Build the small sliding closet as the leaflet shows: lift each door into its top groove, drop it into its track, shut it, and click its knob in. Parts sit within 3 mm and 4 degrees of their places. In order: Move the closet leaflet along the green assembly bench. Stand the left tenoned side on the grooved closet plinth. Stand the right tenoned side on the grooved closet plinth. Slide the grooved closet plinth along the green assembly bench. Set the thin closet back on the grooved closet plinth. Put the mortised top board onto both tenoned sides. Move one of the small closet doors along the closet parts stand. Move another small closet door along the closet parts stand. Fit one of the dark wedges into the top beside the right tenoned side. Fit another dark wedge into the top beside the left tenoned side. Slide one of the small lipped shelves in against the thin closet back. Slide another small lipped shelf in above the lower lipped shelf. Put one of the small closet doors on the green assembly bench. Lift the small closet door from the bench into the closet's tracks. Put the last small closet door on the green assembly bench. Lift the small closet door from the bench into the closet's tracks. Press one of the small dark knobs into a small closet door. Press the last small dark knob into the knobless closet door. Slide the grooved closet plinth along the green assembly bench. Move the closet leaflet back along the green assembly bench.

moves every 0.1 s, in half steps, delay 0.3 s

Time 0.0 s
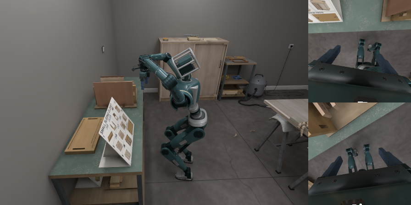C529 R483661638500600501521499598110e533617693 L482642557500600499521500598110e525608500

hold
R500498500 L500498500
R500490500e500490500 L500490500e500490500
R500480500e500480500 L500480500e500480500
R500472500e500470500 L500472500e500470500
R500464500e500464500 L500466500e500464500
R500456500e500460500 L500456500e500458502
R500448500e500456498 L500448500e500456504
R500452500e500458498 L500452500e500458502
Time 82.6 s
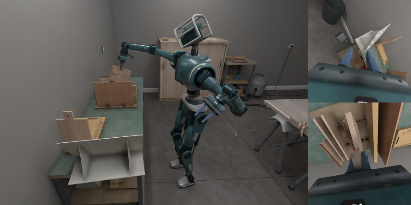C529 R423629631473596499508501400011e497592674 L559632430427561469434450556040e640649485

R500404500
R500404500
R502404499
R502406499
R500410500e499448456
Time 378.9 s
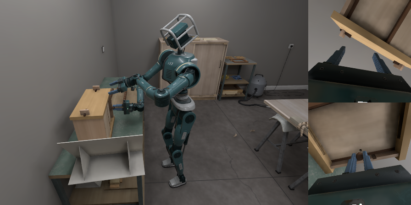C529 R419678537400497491503400499020e472652612 L420631522407536501509526404080e511614456

L465506513480500495497
L485502504490500498500
L496500500498500499497
hold
L500502500500500500497
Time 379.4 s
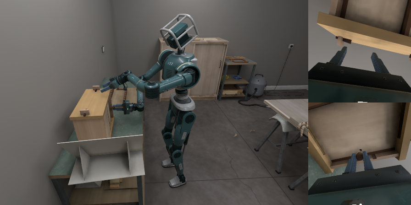C529 R419678537400497491503400499020e472652612 L406633526410543491510500400074e498608468

L500500500
L500500500500500500497
hold
L500500500500500500497
hold
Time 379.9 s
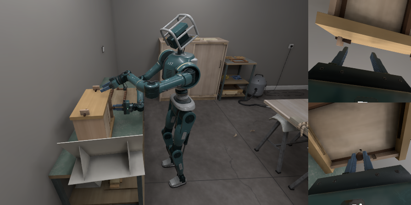C529 R419678537400497490503400499020e472652612 L406633526410543491510500400065e497608469

L502500501500500500497
L503500499
L501500498500500500497
hold
L500500500500500500497
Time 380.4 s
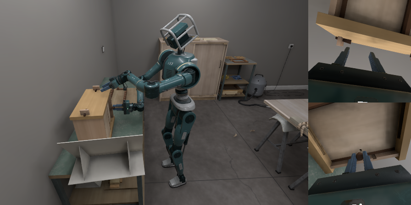C529 R419678537400497490503400499020e472652612 L406633526410543491510500400059e497608469

hold
L500500500500500500497
hold
L500500500500500500497
hold
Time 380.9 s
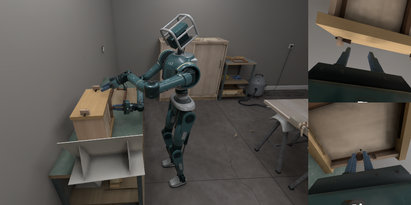C529 R419678537400497490503400499020e472652612 L406633526410543491510500400050e497608469

L500500500500500500497
hold
L500500500500500500497
R494498499 L500510500
R483496499 L499524497500498500497
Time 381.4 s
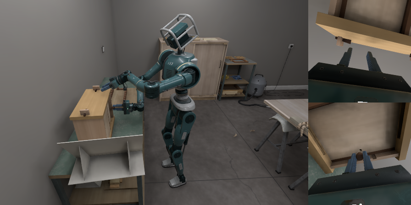C529 R419678537400497490503400499020e472652612 L406633526410543491510500400044e497608469

R479494497499498502500 L499530497
R481496498 L499530497
R485498500 L501524498499500502500
R487500499 L501518498
R490500498 L500514500
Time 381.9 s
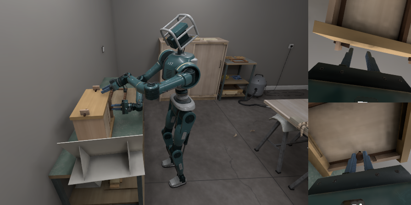C529 R416677536401496490504400499020e472651612 L406638526410543490511500401038e497610469

R491500500 L500516500
R494500499 L500518500
R496500500
hold
hold
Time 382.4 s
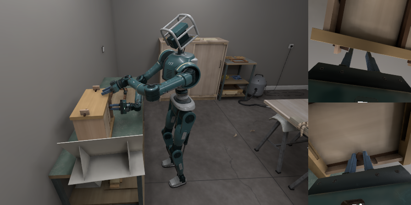C529 R413677536401496490504400499020e471650611 L406640525409541490511500401038e498612469

R494500499 L503520499
R487500499
R486500498 L503522499
R483500499 L503522499
R478500499 L501524498
R476500500 L501524498
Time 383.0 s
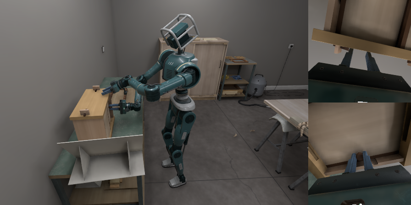C529 R412677536401496490504400499020e471650611 L406640526409540490511500401038e498613469

hold
R478500499
hold
R480500500
hold
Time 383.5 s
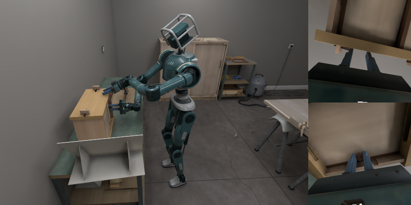C529 R411677536401496490504400499020e471650611 L407640526409540490511500401038e498613468

hold
R488500501 L495524496
R495500502 L493524497
R504500502 L493524497
R508500502 L495524497
R508500502
hold
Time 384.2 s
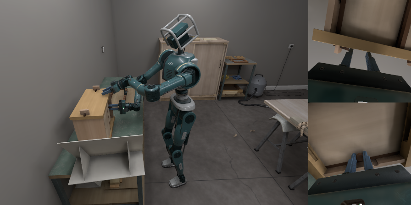C529 R411677536401496489504400499020e471650611 L406640526409540490511500401038e498613468

hold
R506500501500500500512
hold
hold
hold
R500504500
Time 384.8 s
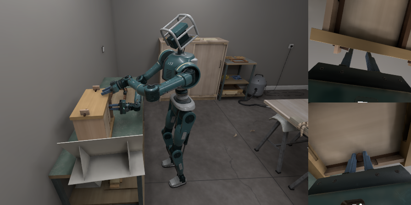C529 R412677536401496489504400499023e471651611 L406640525409540490511500401038e498613469

R513504501 L500516500
R528504502 L500504500
R547504504e502506505 L500488500
R556502504 L498470499
R540500503 L500444500e499462497
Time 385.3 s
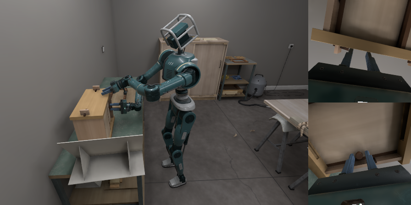C529 R414677537401496489504400499032e471651612 L406640526409540490511500401038e498613469

R519500502 L502430501
R506500501 L500424500
L500428500
L500450500
L500478500
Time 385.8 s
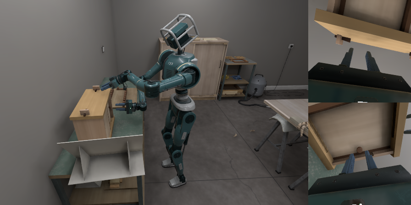C529 R425677537401496489504400499032e472653613 L406630526410542490511499401038e497605468

R500502500
L500500500
L500500500
hold
hold
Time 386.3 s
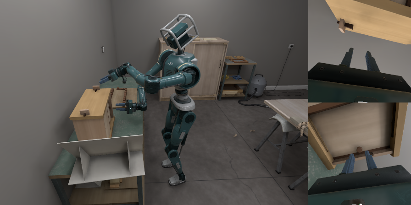C529 R425677537401496489504400499032e473653613 L406619525410542490511499401038e497600469

B499498504
B498492515
B496483528
B495476539
B495473543
B495475541
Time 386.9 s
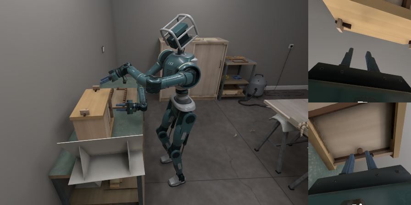C529 R426678536401496486504400499032e472653613 L407619523410542487514499401038e499600469

B496479534
B497487521
hold
hold
hold
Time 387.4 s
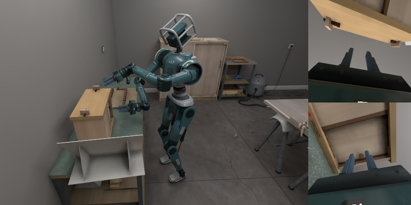C529 R432677531404496472504400500032e466653614 L416618515413542474528499404038e515600475

hold
hold
hold
hold
R488504545496506488508
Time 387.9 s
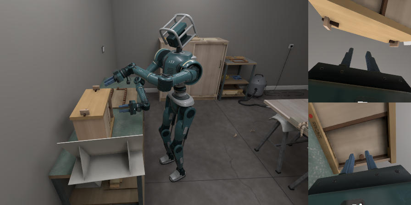C529 R433678530404496472504400500032e466653614 L416619515413542474528499404038e516600476

R475510590494512474500
R470512609494514471500e471496592
R472510605494514471500e477490589
R473510604494516471500e483490591
R473512604492516470500e489488592
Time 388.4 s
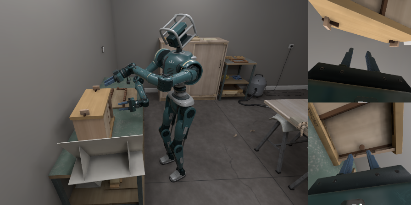C529 R429679543403508477491400503040e463654622 L416618515413542474528499404038e516600476

R474512606492514470500e494482596
R474512606494514471500e499478595
R473510604494516471500e504474591
R475510602494516471500e507468591
R476510603494514471500e511460589
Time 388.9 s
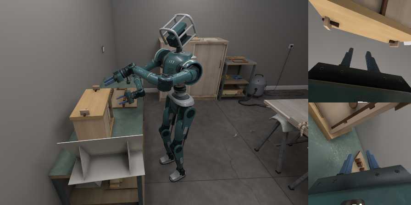C529 R422682573407535489464407512040e459650648 L416618515413542474528499404038e516600476

R477510606494514471500e515454589
R476510603494514471500
R477510601494514471500
R476508603494514471500
R478508604492514470500
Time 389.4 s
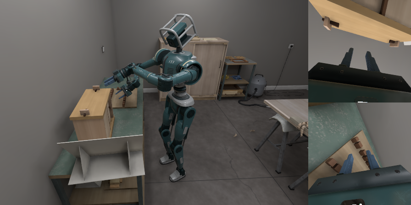C529 R415685601419559498442422523040e461640674 L416619515413542474528499404038e516600476

R479508603492516470500
R478508600494514471500
R478506600494514471500
R479506603494514471500
R479506603494514471500
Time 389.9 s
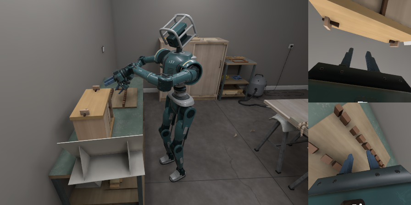C529 R409688630440580504427443537040e470626693 L416618515413542474528499404038e516600476

R480508601492514470500
R479506603492514470500
R481506599494514471500
R481506599495514469500
R480506598495514469500
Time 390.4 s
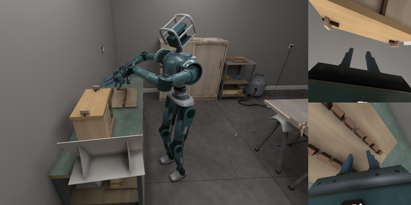C529 R403690658466594505420468550040e476616702 L416619515413542474528499404038e516600476

R482506595495514472500e470506476
R484506584495512477500e466510471
R490502556496508485500
R497502525499504492500
R499500509
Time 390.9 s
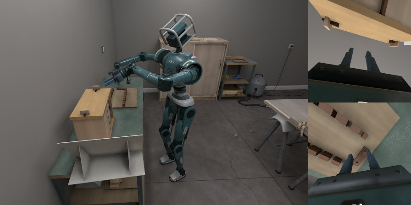C529 R397691685493600502422494562040e473617699 L416618515413542474528499404038e516600476

hold
hold
hold
R505520503501500498500
R508540506
R505554503501498498500
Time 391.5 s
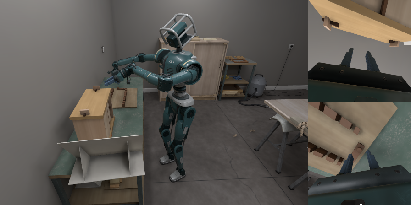C529 R396691691499600500423499564040e469619695 L416619515413542474528499404038e516600476

R503556502
R502548501
R499530502
R500516500
hold
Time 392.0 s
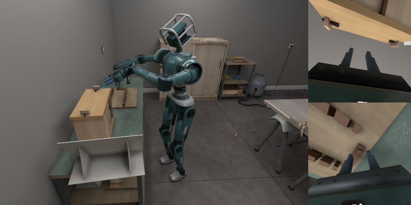C529 R398703691500600501423500563040e468624692 L416619515413542474528499404038e516600476

hold
R500498500500500500460
hold
hold
hold
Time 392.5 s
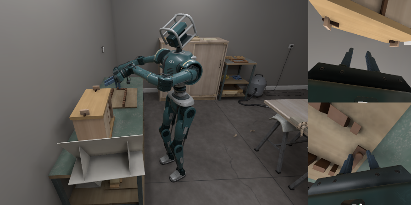C529 R397706691500600501423500563039e468625692 L416619515413542474528499404038e516600476

hold
hold
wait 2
R500482500
R500460500
R500438500
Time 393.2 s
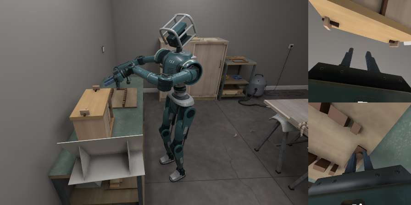C529 R397706691500600501423500563020e468625692 L416619515413542474528499404038e516600476

R500430500
R500450500
R501480498
R498494499
hold
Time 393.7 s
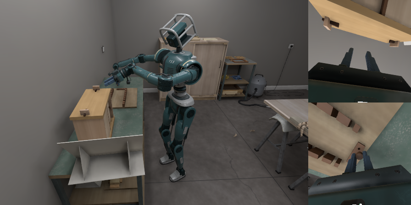C529 R397694692500600501423499563020e470620695 L416618515413542474528499404038e516600476

hold
hold
B500502500
B502505499
B503510497
B505516496
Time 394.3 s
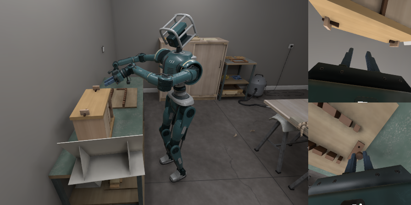C529 R397691691500600501423499563020e470619696 L416619515413542474528499404038e516600475

B506521495
B508525494
B509528493
B510531493
B510533493
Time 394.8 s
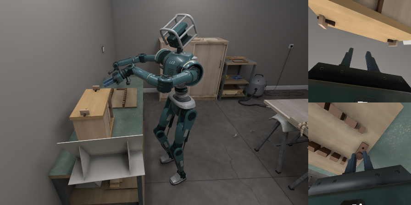C529 R399691686500600501423500564020e472619690 L416618510413542475527499404038e516600469

B511535492
B511535491
B511535491
B511534492
B510532493
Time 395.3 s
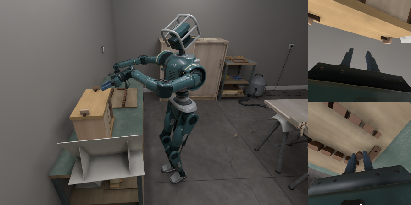C529 R404691672500600501425499566020e477619674 L415618495412542477525499403038e514600452

B509530493
B508526494
B507522495
B506518496
B504513497
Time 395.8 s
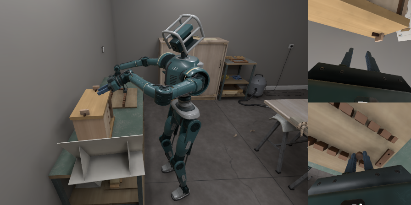C529 R408691658500600501427499569020e481619657 L414619480412542480522499402038e512600434

B502507498
B501503499
B501504499
B502508498
B503514497
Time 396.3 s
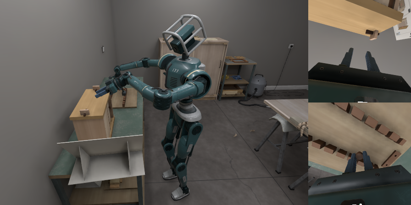C529 R410691651500600501428499570020e483619649 L414619473411542481520499402038e510600426

B504520495
B505524494
B507528493
B507531493
B507533492
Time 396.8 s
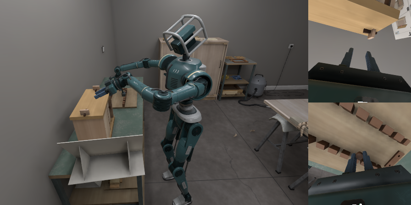C529 R412691647500600501429500570020e485619644 L414619469411542482519499402038e510600420

B508534491
B509535491
B508536491
B508535492
B508532492
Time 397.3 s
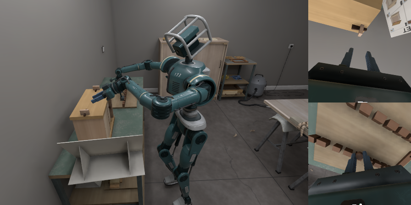C529 R417691633500600501431499573020e490619628 L414618456411542485516499401038e508600404

B507529493
B506526493
B505523494
B504518495
B503513497
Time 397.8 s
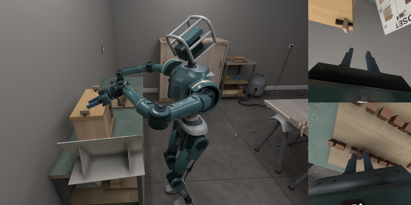C529 R422691618500600501434499575020e494619612 L412619441410542488513499401038e505600387

B502508498
hold
hold
hold
hold
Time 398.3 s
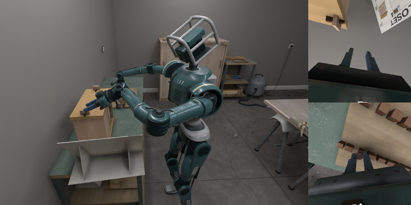C529 R424691611500600501435499576020e496619603 L412619435410542489511499401038e504600379

hold
R498494462507494512500 L498514537497512496500
R498488424512486526500 L498528574494526495500
R501486410512484530500 L506528589495530496500
R498486411510484529500 L514520588500530496500
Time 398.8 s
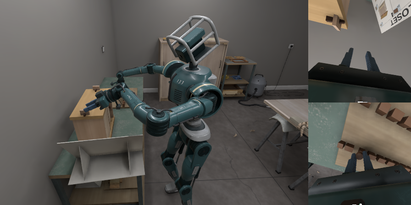C529 R424691611499600502435498576020e498618605 L412619435410543490511499401038e503600380

R499488409510484529500 L513522586500530496500
R502488408512484530500 L508528581500528496500
R504490407513484528500 L495536575503526493500
R506492403513484528500 L484542566503524493500
R510494405512486530500 L487528538502514496500
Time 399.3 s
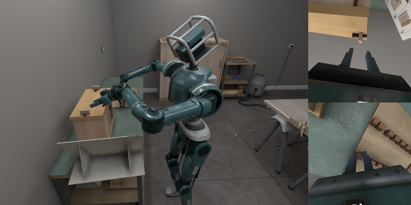C529 R424688588473596511429472564020e505614609 L414625457412546512485497401038e499602385

R513496402512486530500 L494514517502506496500
R517498404512486530500
R518500400514486531500e465546470 L500500500500502500500
R518500400514486531500 L500500500
R517498398512486530500
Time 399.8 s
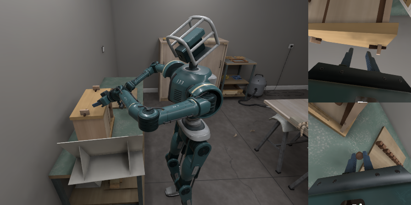C529 R427686559442580516433443547020e502621606 L412633472418551527468500405038e495605392

R517498399512486530500
R513496398514486531500
R510496399514484531500
R506494399512484530500e468556427
R502494397512484530500e467550420
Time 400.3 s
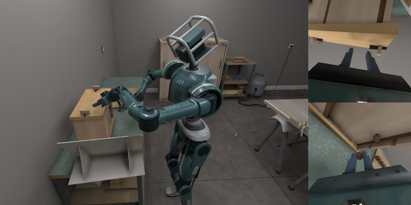C529 R431685534422560515446422533020e494634596 L412633472418551528467499405038e495605392

R500490396512484530500e472544418
R496490396512482530500e477536418
R493488397512482530500e479528419
R493488397513482528500e479522417
R493488397513482528500e483518419
